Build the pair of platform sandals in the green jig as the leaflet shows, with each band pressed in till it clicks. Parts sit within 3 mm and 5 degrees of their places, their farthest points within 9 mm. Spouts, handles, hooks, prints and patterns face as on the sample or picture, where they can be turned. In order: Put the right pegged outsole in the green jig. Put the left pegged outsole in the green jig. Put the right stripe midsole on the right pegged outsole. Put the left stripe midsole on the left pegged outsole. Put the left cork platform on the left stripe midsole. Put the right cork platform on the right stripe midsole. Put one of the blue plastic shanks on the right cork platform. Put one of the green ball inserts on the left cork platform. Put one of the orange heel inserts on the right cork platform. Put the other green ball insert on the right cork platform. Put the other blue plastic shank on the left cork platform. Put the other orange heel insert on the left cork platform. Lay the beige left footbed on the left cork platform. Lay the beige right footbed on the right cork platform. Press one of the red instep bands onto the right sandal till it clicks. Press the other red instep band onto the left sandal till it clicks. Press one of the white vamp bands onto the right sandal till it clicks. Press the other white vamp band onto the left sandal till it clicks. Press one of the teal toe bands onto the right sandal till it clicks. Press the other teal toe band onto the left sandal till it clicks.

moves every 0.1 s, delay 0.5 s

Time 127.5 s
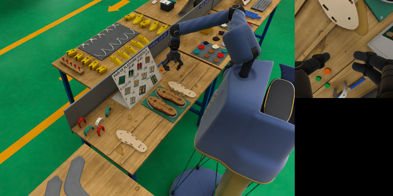C547 R557846653500600499400500494052t500455672i515530660m485530660e659723653

R497499551502517500500t500507501
R497501550502517500500t500504499i500498499m500497499
R497502546501516500500t500503500i500500501m500499500
R498505539501514500500t500502499i500498499m500497499
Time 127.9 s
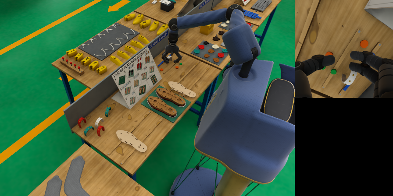C547 R556846676500600499402501521031t500469658i515522660m485523660e655723654

R499511528502510500500t500506497i500495498m500495498e477506501
R499516518502506500500t500501500i500501500m500501500
R499515508i500502501
R501512501501501500500t500498502
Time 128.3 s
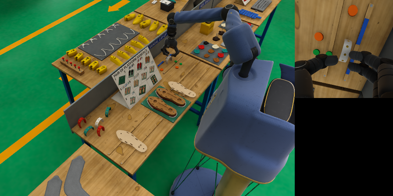C547 R555847699500600499411501546022t500476659i515520660m485520660e647724655

R501506498
hold
hold
hold
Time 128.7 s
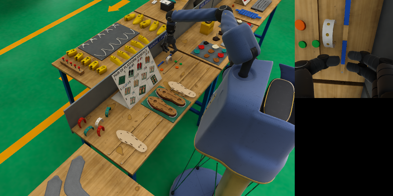C547 R555852713500600499420501560014t500480657i515517659m485517659e638726655

R501502498
R501506497
R502511497501500501500
R502513497t500505500i500496500m500496500
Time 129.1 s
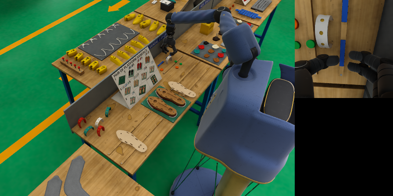C547 R555856714501600499421501561019t500478658i515520660m485520660e637728655

R502511497t500506500i500495500
R500507498i500495500m500495500
Rt500504500i500495500m500495500
Rt500503500i500495500m500495500
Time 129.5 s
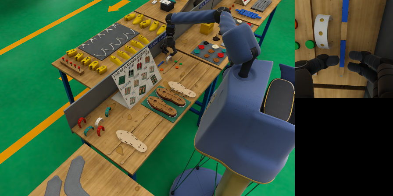C547 R555858714500600500420501561019t500478658i515520660m485520660e637728655

Rt500503500i500495500m500495500
Rt500500499i500499500m500500499
R501497498t500502497i500499498m500499498
R501495499t500503497i500498498m500498498
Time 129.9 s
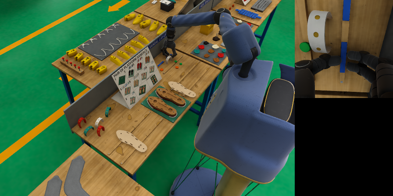C547 R555864713500600500420500561010t500483658i515516660m485516660e637731655

R500493499t500505497i500496498m500496499
R500493498
hold
Rm500496498
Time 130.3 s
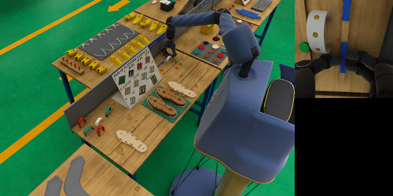C547 R555864713500600500420499561007t500484660i515513661m485513661e637731655

hold
hold
R501492499
R501484498
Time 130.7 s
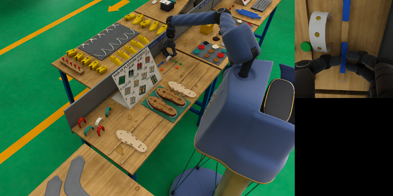C547 R555862713500600500420499561007t500484658i515513660m485514660e638730655

R501471494500498500500e503488500
R503462488500496500500
R505462475500492500500
R509469462500488499500
R509480454500485499500
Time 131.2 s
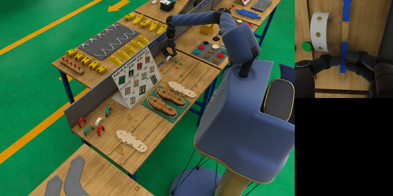C547 R555861713500600500420500561007t500484658i515513661m485513660e638730655

R509491448499482499500
R508497446499481499500
R505499445499482500500
R502499445498482500500e511500499
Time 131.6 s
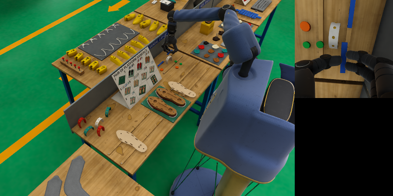C547 R557847708499600501417499555007t500484658i515513660m485513660e646724655

R500499445498481500500e506498499
R498498445499481500500
R498498445499481499500
R497499445499481499500
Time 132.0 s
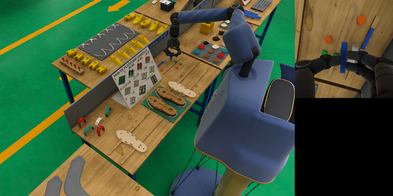C547 R560842687500600502405499532007t500484658i515513660m485513660e659722653

R496499446499482500500
R496499446499482500500e491499502
R496498446499481500500e488498501
R495498446499481500500e483499502
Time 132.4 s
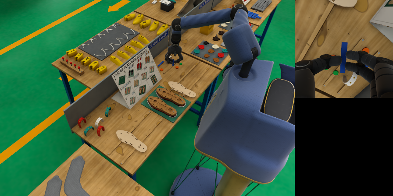C547 R560842663499600501400499504007t500484658i515513660m485513660e663722653

R496498446499482500500
R495498446499482500500
R496499446499482500500
R496499447499482500500e470501502
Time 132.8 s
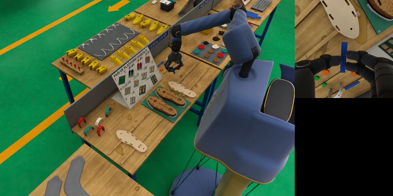C547 R558842640500600501403500476007t500484658i515513660m485513660e660722653

R496501448499482499500e465500502
R496506452499484500500e466502502
R497512459499486500500
R499519470499490500500
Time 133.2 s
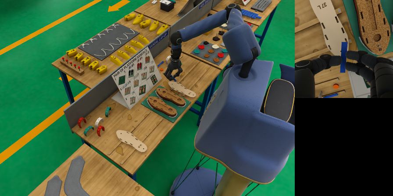C547 R556841616499600501414500449007t500484658i515513660m485513660e651722655

R499523480499493500500
R500520489
R500513495500499501500
R500506498
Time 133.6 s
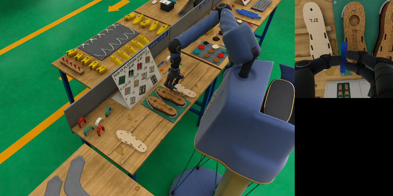C547 R554843594500600501430500428007t500484658i515513660m485513660e634722655

R500501499
hold
hold
R500501499501500500500
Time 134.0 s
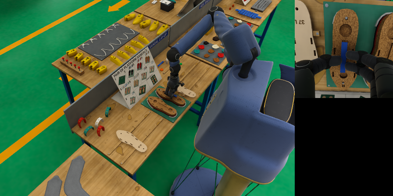C547 R553853585500600500439500421007t500484658i515513660m485513660e624727655

R500503499t500503499m500497498
R500504499501500501500t500501499i500499499m500499499
R500504499t500499500i500501500m500501500
Rt500498499i500503500m500503500
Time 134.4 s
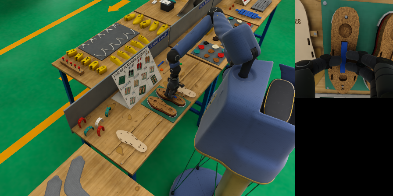C547 R553854585499600500439500421007t500484658i515513660m485513660e624729655

Rt500497500i500503500m500503500
Rt500498500m500503500
Ri500502500
hold
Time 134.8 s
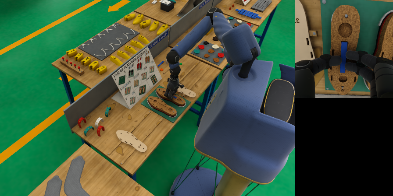C547 R553856585499600501439500421007t500484659i515513660m485513660e624730655

hold
R501493499
R501487501
R502486512
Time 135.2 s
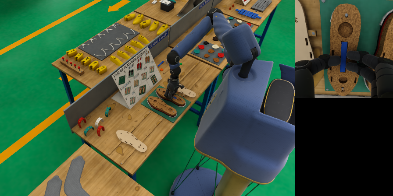C547 R553857585498600501439500421012t500481658i515516660m485516660e624730655

R504488525t500496500i500504500m500504500e529490501
R506493539t500493500i500507500m500507500
R507497549
R509500552
R508499553
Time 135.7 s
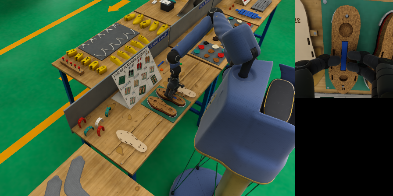C547 R553854585498600501439500421013t500481658i515517660m485517660e625729655

R507499553e532495497
R507499553501500499500
R508498553
R509499553
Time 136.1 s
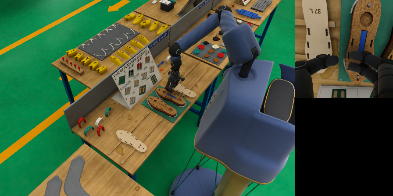C547 R555852602499600501439500421024t500476658i515522660m485522660e640726655

R508499553
R507499553
R508499553e508498499
R508498552e505497499
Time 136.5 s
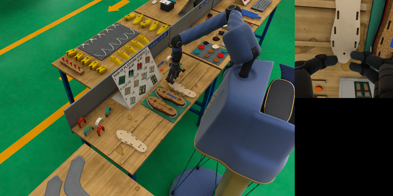C547 R559852626499600500439500421027t500474658i515524660m485524660e655724654

R508498553501500500500
R508499553
R508499552
R508499550501500500500
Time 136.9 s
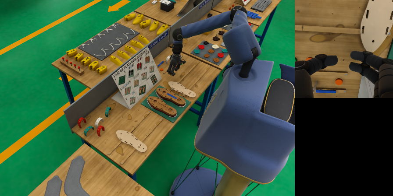C547 R563852650500600500439500421027t500474658i515524660m485524660e663725653

R507501542
R504504531e487499503
R502508516
R500509504
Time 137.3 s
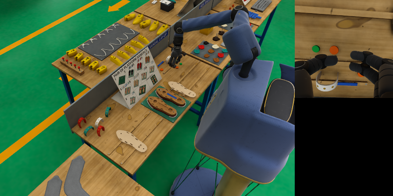C547 R566852674500600500439500421027t500474658i515524660m485524660e664724652

R501505498
R501500498
hold
hold
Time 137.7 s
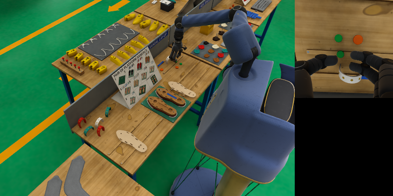C547 R569854694500600499439499421027t500474658i515524660m485524660e661724653

R500502498
R501507499
R502511499
R502513499t500506501i500495500m500496500
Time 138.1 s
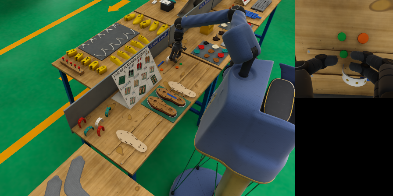C547 R569857695500600500439500421027t500474658i515524660m485524660e660725653

R501512499500500500500t500507501m500495500
R501508499t500506500i500495500m500495500
R500503499t500504500i500495500m500495500
Rt500502500i500495500m500495500
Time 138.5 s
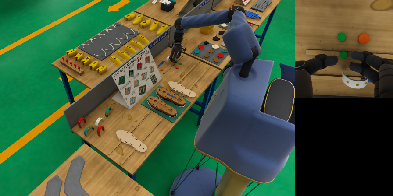C547 R570859695500600500439500421027t500474658i515524660m485524660e660725653

Rt500497501i500499500m500495500
R500500498t500498500i500499499m500500499
R501498498t500499500
R501495499t500501500i500498499m500500499
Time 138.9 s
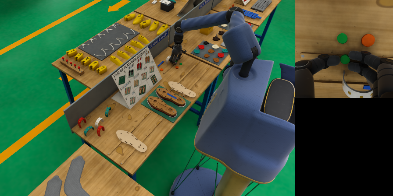C547 R570864695500600500439500421017t500480658i515519660m485520660e658727653

R501493499
R500492498m500498500
hold
Ri500499500
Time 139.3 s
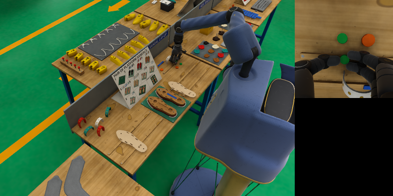C547 R570864695500600500439500421014t500480658i515517660m485516660e658727653

Rt500501500
hold
R500497499i500499500m500499500
R500492498
